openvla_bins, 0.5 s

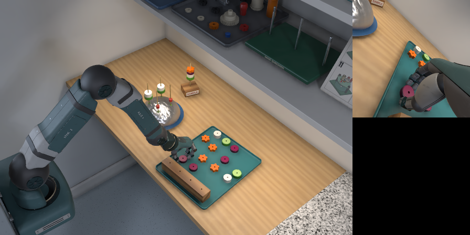R 25 155 1699, 2 71 70, 85 -38 36, 28, tips 15 25 125, 21 68 126, 4 68 125. Camera 1316, -1 -72 -70

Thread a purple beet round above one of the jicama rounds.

128 128 128 128 128 128 28 129 134 125 127 125 127 129 127 127
